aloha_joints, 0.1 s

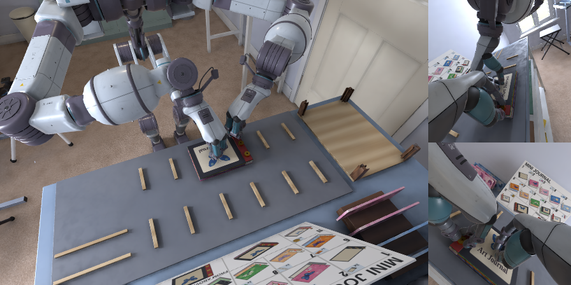R joints 112 28 -78 112 45 -90 74, 729 60 848, 0 0 -100, 100 10 1, 0, tips 21 49 152, 33 69 154, 8 68 153. L joints 100 59 -64 114 89 -56 -12, 699 160 851, 5 -9 -99, -48 87 -11, 0, tips 20 -46 153, 34 -74 155, 7 -57 150. Torso joints 292. Base. Camera 1129 -100 1449, -56 23 -80, 41 91 -3
[1.753, 1.038, -1.115, 1.986, 1.547, -0.982, -0.217, 0.00, 0.020, -0.046, 0.153, 0.034, -0.074, 0.155, 0.007, -0.057, 0.150, 1.950, 0.480, -1.361, 1.960, 0.777, -1.570, 1.292, 0.00, 0.021, 0.049, 0.152, 0.033, 0.069, 0.154, 0.008, 0.068, 0.153, 0.292, 0.000, 0.000, 0.000]

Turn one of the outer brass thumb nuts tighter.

[1.754, 1.024, -1.112, 1.959, 1.594, -0.997, -0.295, 0.00, 0.025, -0.077, 0.140, 0.030, -0.054, 0.148, 0.007, -0.053, 0.147, 1.938, 0.479, -1.373, 1.951, 0.770, -1.562, 1.290, 0.00, 0.022, 0.051, 0.151, 0.033, 0.068, 0.154, 0.008, 0.068, 0.153, 0.291, 0.000, 0.000, 0.000]
